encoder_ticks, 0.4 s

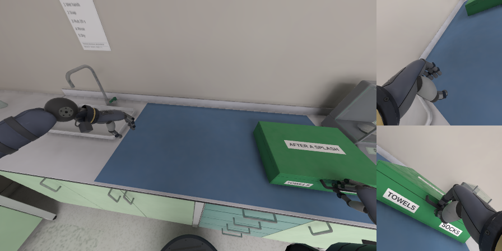R joints 98 146 -129 116 40 19 24, 260 -575 990, 66 -16 -74, 72 -17 68, 1, tips 14 36 123, 17 53 126, 5 51 124, -13 53 122, -29 53 109. L joints 79 65 -77 105 96 -50 -13, 552 230 1075, 9 -11 -99, -65 75 -14, 45, tips 15 -17 124, 21 -77 125, 4 -77 126, -13 -78 122, -28 -80 109. Torso joints 760. Base. Head -6 43. Camera 133 -8 1477, 73 -7 -68, -10 -100 0
3159,3710,580,3369,2504,2261,2319,1,14,36,123,17,53,126,5,51,124,-13,53,122,-29,53,109,2946,2790,1169,3239,3137,1482,1898,45,15,-17,124,21,-77,125,4,-77,126,-13,-78,122,-28,-80,109,760,0,0,2048,1983,2537

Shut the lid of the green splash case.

3146,3712,585,3369,2507,2265,2327,19,15,26,124,17,69,124,5,60,124,-13,65,121,-27,65,109,2946,2791,1169,3240,3137,1482,1898,46,15,-17,124,21,-77,125,4,-77,126,-13,-77,122,-28,-79,109,760,0,0,2048,1983,2537
